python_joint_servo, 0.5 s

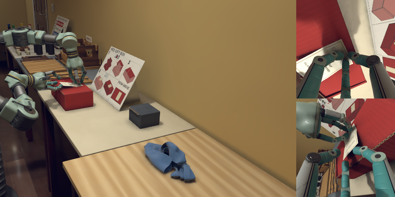R joints 50 24 -72 129 19 -98 -79, 541 -3 122, 92 30 -24, -26 1 -97, 30, tips 0 -21 146, 25 13 148, -18 10 146. L joints 95 0 -95 47 -120 98 27, 662 -1 109, 18 -2 -98, 97 16 17, 11, tips 0 14 147, 11 -7 146, -12 -7 147. Torso joints 286. Base. Camera 169 -1548 635, 49 79 -36, 86 -51 5
right.servo_j([0.871, 0.421, -1.256, 2.253, 0.324, -1.710, -1.385])
right.gripper.move(0.030)
right.move_thumb(0.000, -0.021, 0.146)
right.move_index(0.025, 0.013, 0.148)
right.move_middle(-0.018, 0.010, 0.146)
left.servo_j([1.662, -0.005, -1.664, 0.817, -2.089, 1.716, 0.465])
left.gripper.move(0.011)
left.move_thumb(0.000, 0.014, 0.147)
left.move_index(0.011, -0.007, 0.146)
left.move_middle(-0.012, -0.007, 0.147)
torso.move(0.286)
base.move(0.000, 0.000, 0.000)

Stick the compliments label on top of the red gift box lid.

right.servo_j([0.905, 0.844, -1.173, 2.427, 0.392, -1.442, -1.419])
right.gripper.move(0.088)
right.move_thumb(0.000, -0.053, 0.146)
right.move_index(0.045, 0.026, 0.146)
right.move_middle(-0.045, 0.026, 0.146)
left.servo_j([1.700, 0.091, -1.656, 1.100, -2.110, 1.750, 0.635])
left.gripper.move(0.016)
left.move_index(0.015, -0.009, 0.147)
left.move_middle(-0.012, -0.008, 0.146)
base.move(0.000, 0.000, 0.001)
